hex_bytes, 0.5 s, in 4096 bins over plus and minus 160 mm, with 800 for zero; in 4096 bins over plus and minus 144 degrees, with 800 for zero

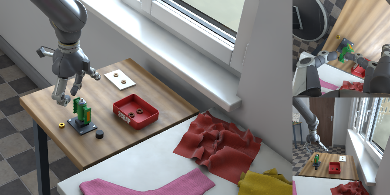R -159 889 1148, 1 100 1, 38 -1 93, 21, tips 0 -23 158, 30 121 160, 0 21 160, -30 123 159. Base. Camera 1007, 5 60 80, 100 -8 0

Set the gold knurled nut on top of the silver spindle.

8E1773B3F802804546DD380080080080080F7FB8008008008008157E6800800800
